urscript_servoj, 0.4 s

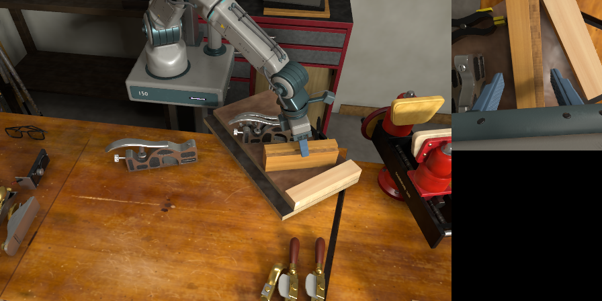R joints -28 43 32 85 -12 48 -48, 436 485 118, -6 25 -97, 96 27 1, 64. Torso joints 579. Camera 1214 401 876, -68 -11 -72, -16 99 -1
servoj([-0.4802, 0.7499, 0.5513, 1.4881, -0.2116, 0.8330, -0.8388])
rq_move(107)
set_torso([0.579])

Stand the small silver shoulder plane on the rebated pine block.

servoj([-0.5235, 0.5473, 0.5314, 1.6673, -0.2215, 0.9080, -0.7110])
